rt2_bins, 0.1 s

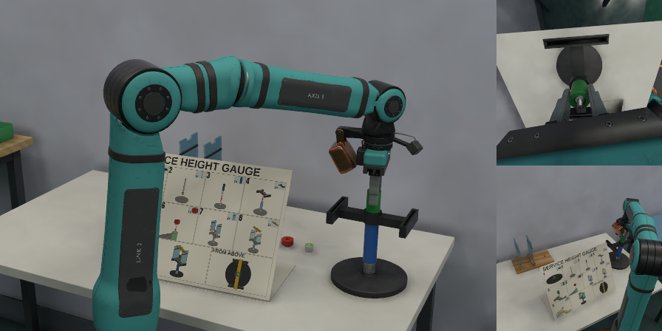R 526 -381 213, 0 0 -100, -99 -11 0, 31. Camera -1015 -723 840, 87 37 -34, 39 -92 0

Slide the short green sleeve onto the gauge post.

0 128 128 128 128 128 128 140
